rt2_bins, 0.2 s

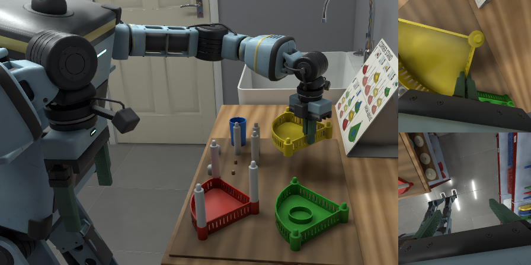R 268 -373 327, 0 0 -100, 0 -100 0, 110. L 607 286 116, 1 0 -100, 71 -70 0, 3. Base. Camera 551 -901 676, -19 89 -41, 98 18 -7

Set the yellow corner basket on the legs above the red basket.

0 128 128 128 128 128 128 0 109 102 150 128 128 128 255 128 128 128
